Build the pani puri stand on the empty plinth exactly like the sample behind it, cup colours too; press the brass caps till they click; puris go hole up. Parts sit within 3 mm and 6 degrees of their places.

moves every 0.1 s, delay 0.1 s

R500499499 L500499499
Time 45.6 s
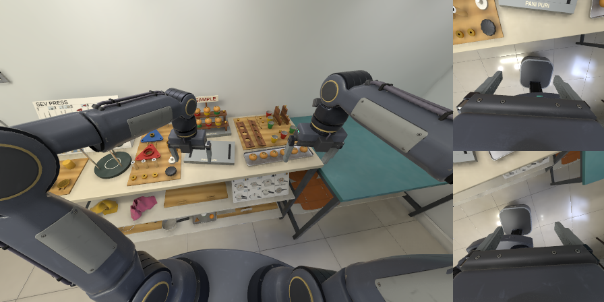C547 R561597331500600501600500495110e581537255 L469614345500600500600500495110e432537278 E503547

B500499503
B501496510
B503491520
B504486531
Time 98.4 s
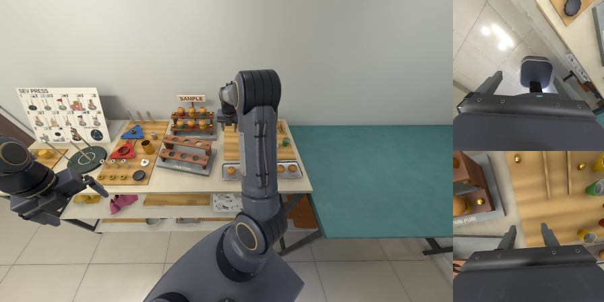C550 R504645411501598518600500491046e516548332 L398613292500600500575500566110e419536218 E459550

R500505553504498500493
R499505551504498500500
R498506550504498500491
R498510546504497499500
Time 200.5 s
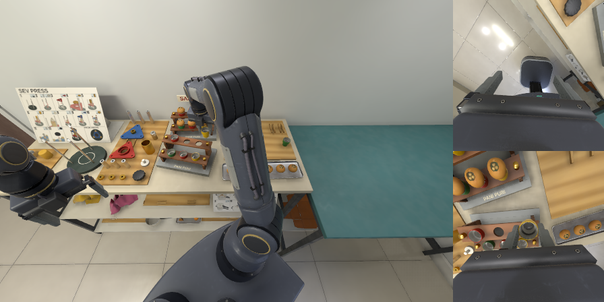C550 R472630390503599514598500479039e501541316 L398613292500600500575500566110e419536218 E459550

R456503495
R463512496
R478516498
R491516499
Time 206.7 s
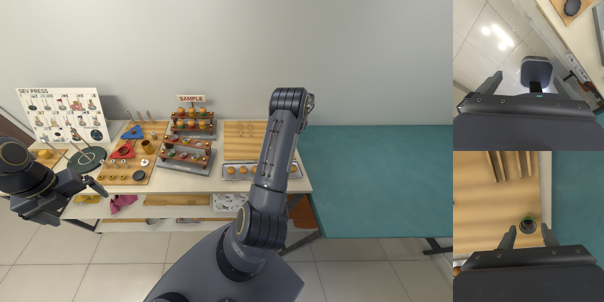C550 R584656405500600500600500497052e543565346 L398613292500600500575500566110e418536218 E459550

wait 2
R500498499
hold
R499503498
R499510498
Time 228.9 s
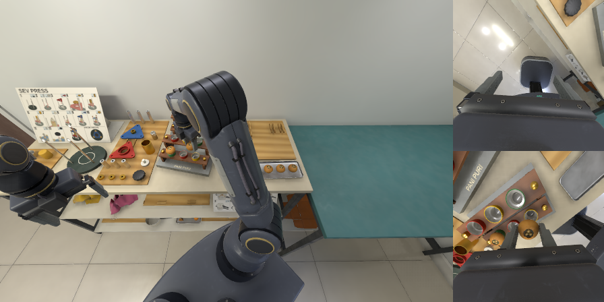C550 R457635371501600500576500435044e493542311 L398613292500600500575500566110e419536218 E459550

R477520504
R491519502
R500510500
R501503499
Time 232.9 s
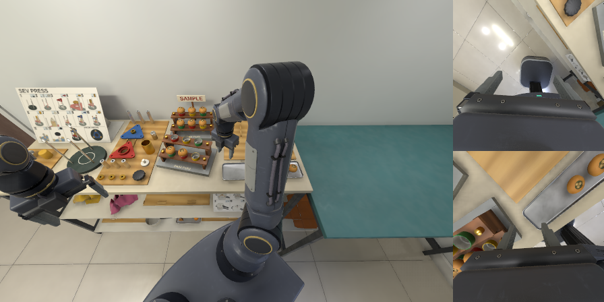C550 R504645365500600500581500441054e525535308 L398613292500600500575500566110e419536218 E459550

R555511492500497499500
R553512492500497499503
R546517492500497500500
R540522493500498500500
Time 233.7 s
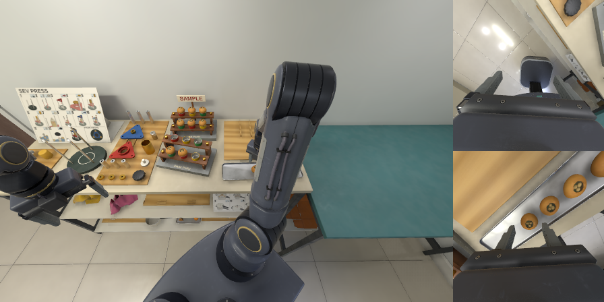C550 R536659361500600500585500447057e530537314 L398613292500600500575500566110e418536218 E459550

R500499499
hold
hold
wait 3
R499499499
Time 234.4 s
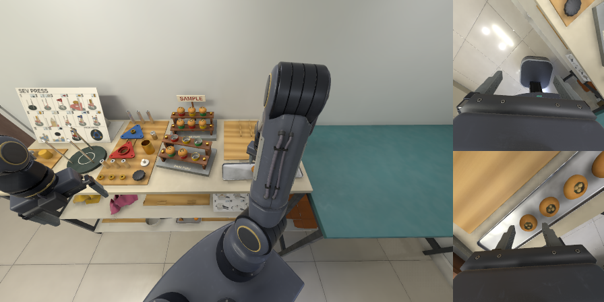C550 R537660361501600500585499447057e529538315 L398613292500600500575500566110e418536218 E459550

hold
hold
hold
R500510499500500501500
R500520499
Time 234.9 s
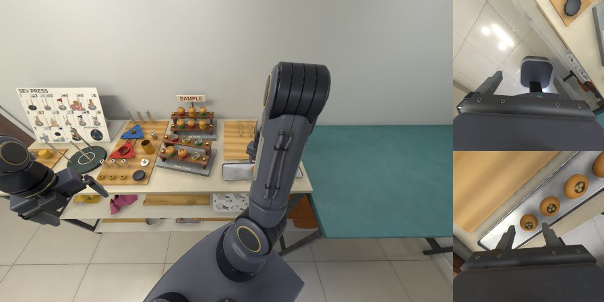C550 R536660361501600500585499447057e529538315 L398613292500600500575500566110e418536218 E459550

R500521499
R500516498
R500508498
hold
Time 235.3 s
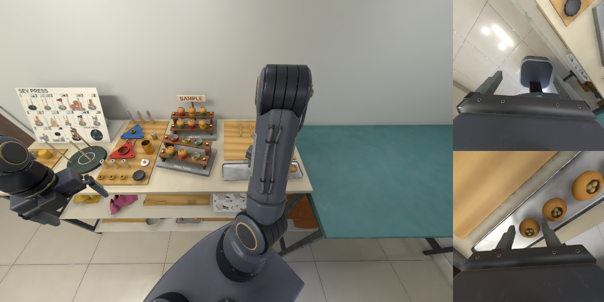C550 R536668361500600500585500447057e526541322 L398613292500600500575500566110e419536218 E459550

R500499499
R500499499500500500497
R500499499500500500496
hold
hold
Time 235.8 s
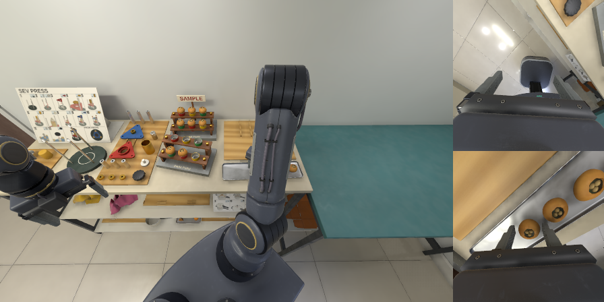C550 R536668361500600500585500447057e526542323 L398613292500600500575500566110e418536218 E459550

R501500499500500500497
hold
R500499499500500500497
hold
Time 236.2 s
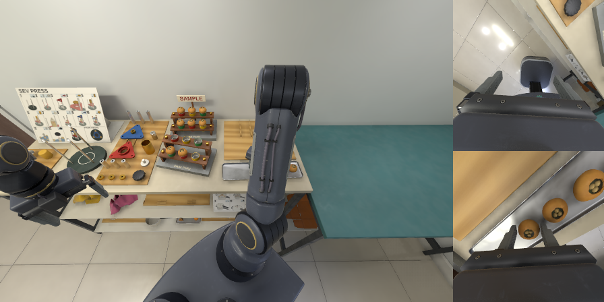C550 R536669361500600500585500447047e526542323 L398613292500600500575500566110e418536218 E459550

R500499499500500500497
hold
hold
hold
R495488500
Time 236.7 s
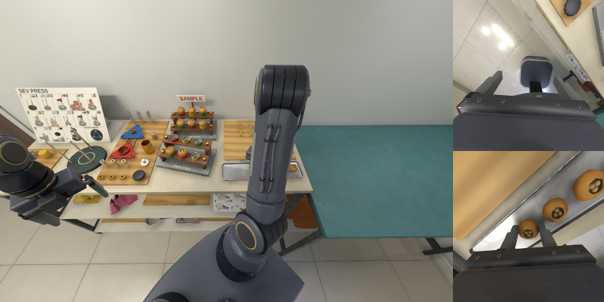C550 R536668361500600500585500447044e526542323 L398613292500600500575500566110e418536218 E459550

R488476501500501500497
R475471502500502500496
R463472503500503500500
R456476505500503500500e487493485
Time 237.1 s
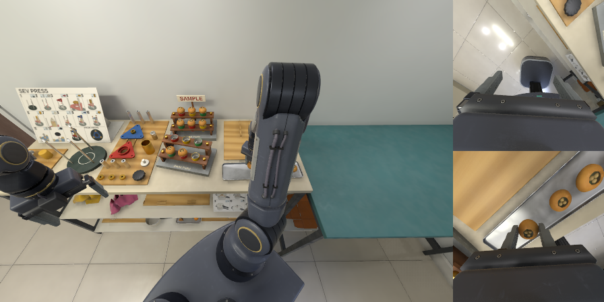C550 R528659362500600500584500445042e526538316 L398613292500600500575500566110e418536218 E459550

R453480505500503500500
R452482505500503500496
R452482505500503500509
R452483505500503501500
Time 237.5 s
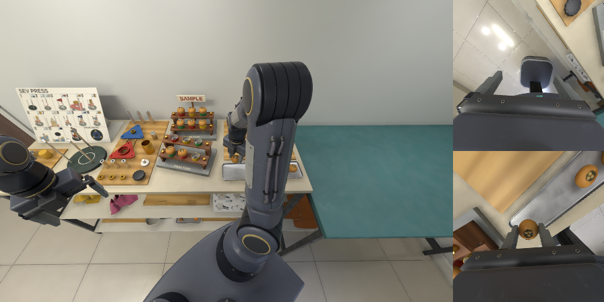C550 R508650364500600500581499442042e520536311 L398613292500600500575500566110e419536218 E459550

R451483505500503501497
R453483505501503500496
R452483505501503500509
R452484505500503501500
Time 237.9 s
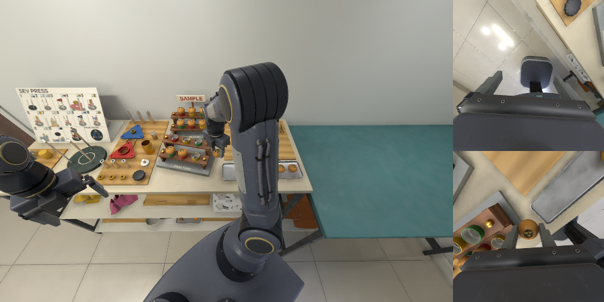C550 R484642367500600500578500437043e508537309 L398613292500600500575500566110e419536218 E459550

R452486506500503501500
R457495505500503500500
R461503504500503500500
R475510502
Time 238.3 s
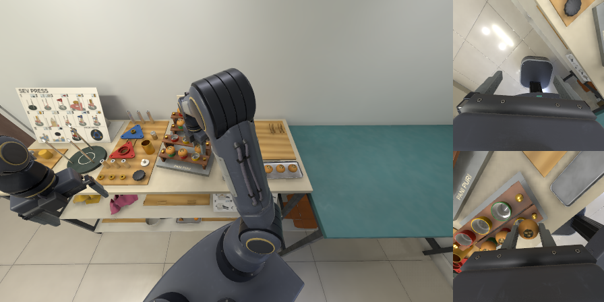C550 R466639369500600500575500434043e498539309 L398613292500600500575500566110e419536218 E459550

R490513501
R498509500
hold
hold
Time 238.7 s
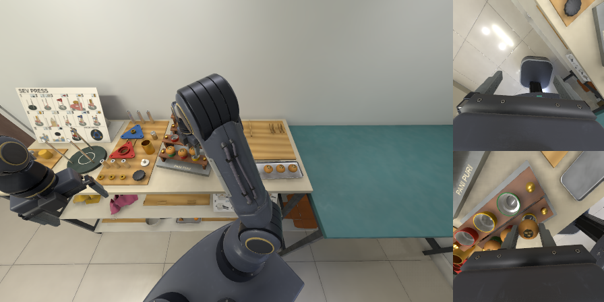C550 R462644370500600500575500433043e492543311 L398613292500600500575500566110e419536218 E459550

hold
hold
hold
R502499499
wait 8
R501508499
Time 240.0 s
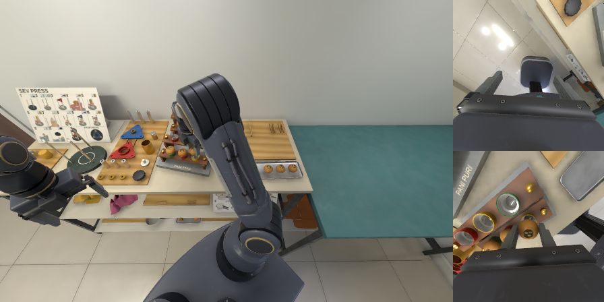C550 R462644370500600500575500433043e492542311 L398613292500600500575500566110e419536218 E459550

R501515499
R501516499
R501512499500501501510
R500506500501501501508
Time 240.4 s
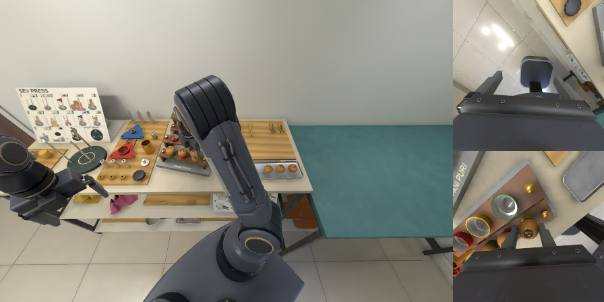C550 R462649369500600500575500433043e490544313 L398613292500600500575500566110e419536218 E459550

hold
R501500499
hold
hold
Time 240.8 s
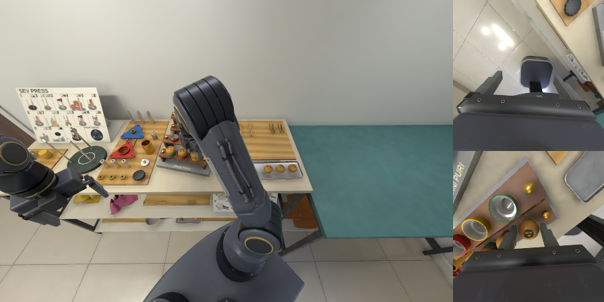C550 R462651370499600500574501433051e490544313 L398613292500600500575500566110e419536218 E459550

hold
hold
R501485500
R504472499
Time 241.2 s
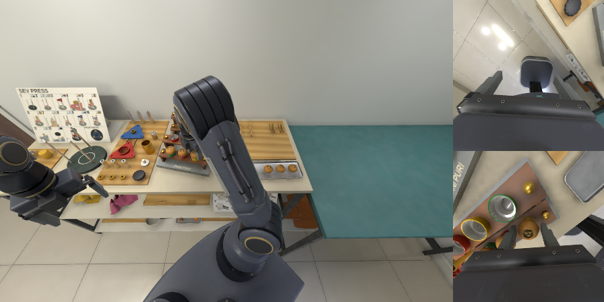C550 R462651369499600500574501433051e490544313 L398613292500600500575500566110e419536218 E459550

R520472497
R539481496
R549493495
R553502494499500500503
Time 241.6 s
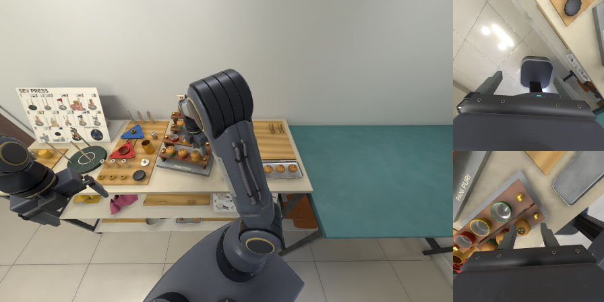C550 R471640369499600501574501433051e500539309 L398613292500600500575500566110e419536218 E459550

R554508494e526494498
R553509495e525495499
R553509494
R552509494
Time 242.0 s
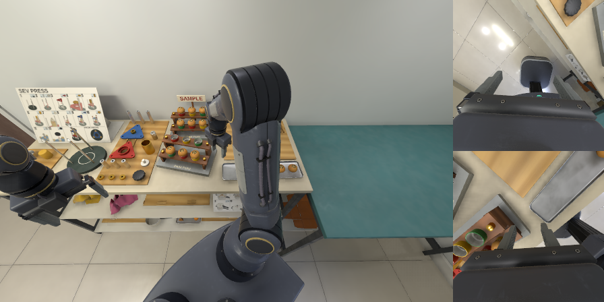C550 R494643367499600500574501433054e513536308 L398613292500600500575500566110e419536218 E459550

R554509494
R553509494
R552509494
R551509495
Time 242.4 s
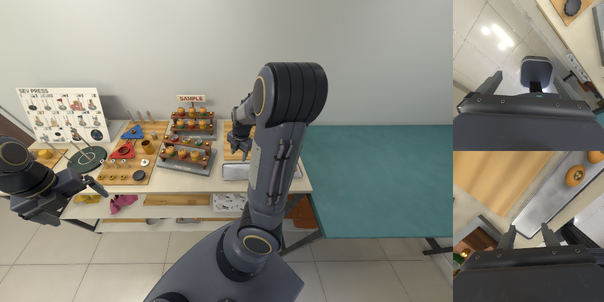C550 R517648365499600500574501433054e525535308 L398613292500600500575500566110e418536218 E459550

R552510495
R551511495500500499503
R548514494
R541516495
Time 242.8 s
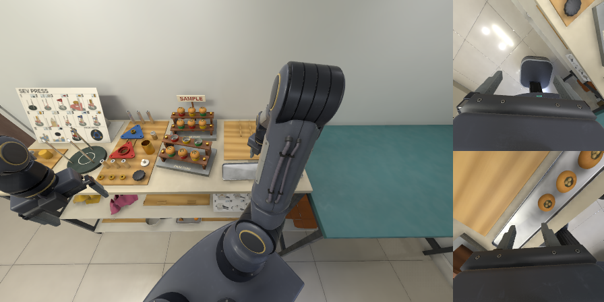C550 R539652363499600500574500433054e531536310 L398613292500600500575500566110e418536218 E459550

R527517497501500500500
R514516498
R506510498
hold
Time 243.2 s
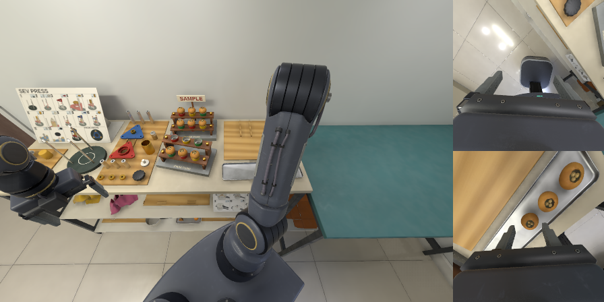C550 R551660361499600500574501433057e531539318 L398613292500600500575500566110e418536218 E459550

hold
hold
hold
hold
hold
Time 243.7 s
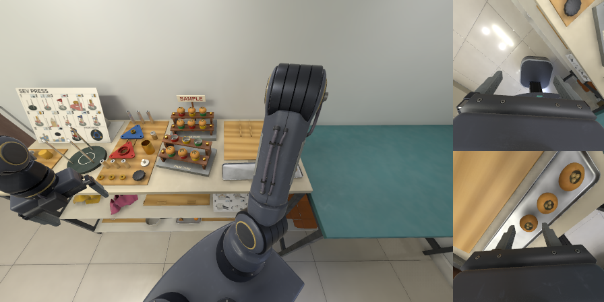C550 R552661361500600500574501433057e531540319 L398613292500600500575500566110e418536218 E459550

hold
R499499499
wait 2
R500499499
hold
R500501499
R501509499
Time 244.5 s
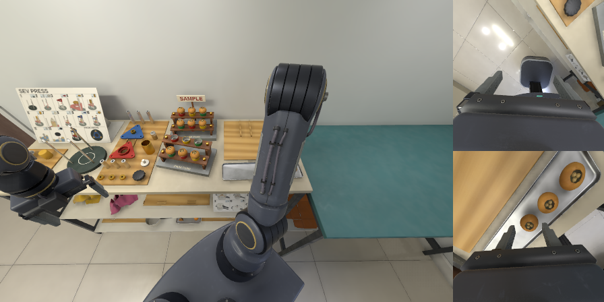C550 R552661361500600500574501433057e531540319 L398613292500600500575500566110e418536218 E459550

R501517498499499500500
R501518498
R500513499
R500507499
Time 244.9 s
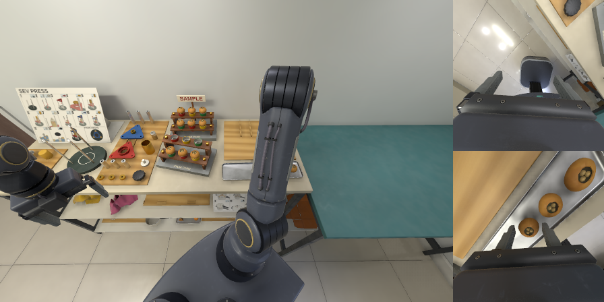C550 R552667361500600499575500433057e530543324 L398613292500600500575500566110e418536218 E459550

hold
hold
R500499499501500500497
hold
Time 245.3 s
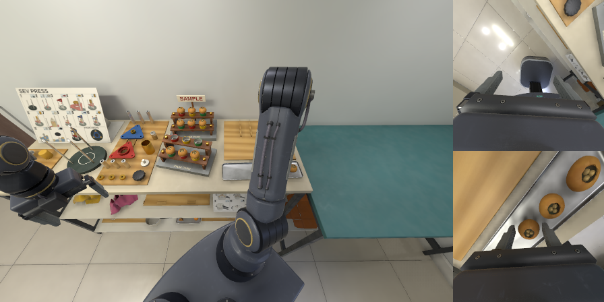C550 R552669361500600499575500433057e530544326 L398613292500600500575500566110e418536218 E459550

hold
hold
R500499499500500500497
hold
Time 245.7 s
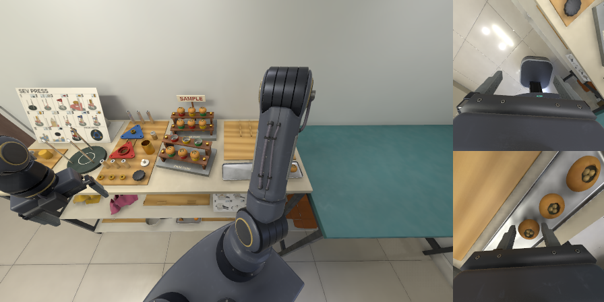C550 R552668361500600500575500433051e530544326 L398613292500600500575500566110e418536218 E459550

R500499499500500500497
hold
R501500499500500500497
hold
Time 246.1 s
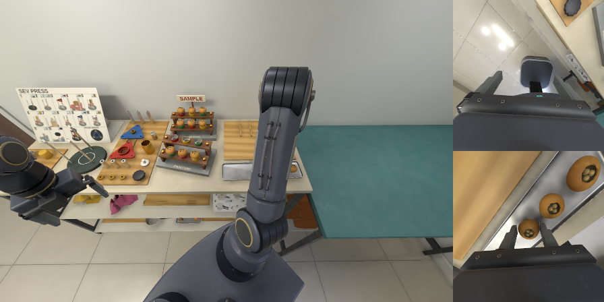C550 R552668361500600500575500433045e530544326 L398613292500600500575500566110e418536218 E459550

R500499499500500500497
hold
hold
hold
R497486501
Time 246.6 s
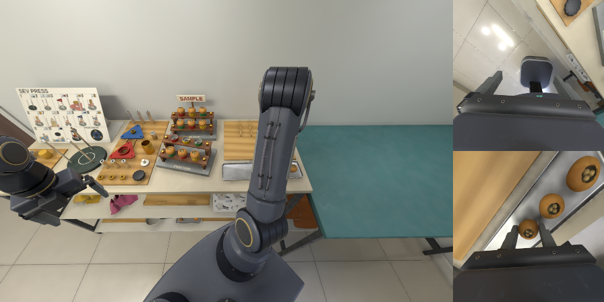C550 R552668361500600500575500433043e530544326 L398613292500600500575500566110e418536218 E459550

R492472504
R480466510500498500500
R469468517500497499500
R461474522500496499500
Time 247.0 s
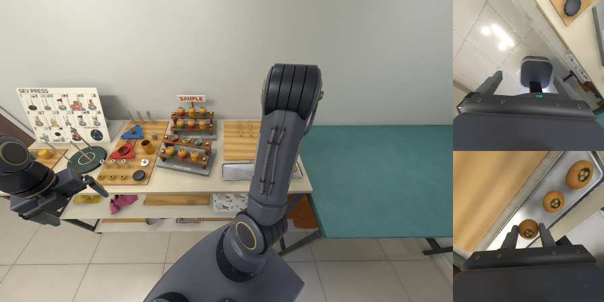C550 R548659364499600500575500434043e529539319 L398613292500600500575500566110e418536218 E459550

R458481523500496500500e480500500
R454484525500496500500
R455485523500496500500
R454485520500496501500
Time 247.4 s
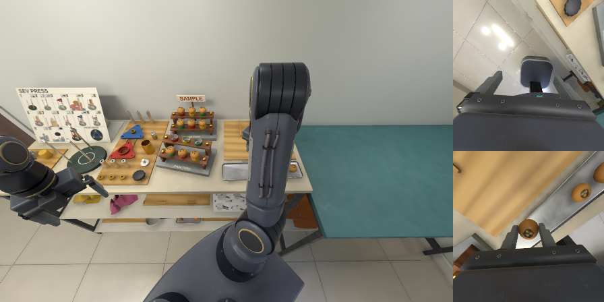C550 R529650374501600500579499439043e521538317 L398613292500600500575500566110e418536218 E459550

R451485519500495501500
R451486516500495500500
R452486513500496500500
R450485510501496501500
